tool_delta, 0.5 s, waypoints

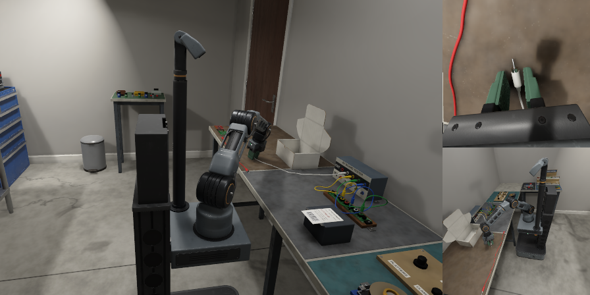R 212 581 1463, -16 97 19, 73 -1 68, 24. Base. Camera 598, 2 35 94, 100 -6 0

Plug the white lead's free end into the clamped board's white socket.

R500500500500500500476 B500500500
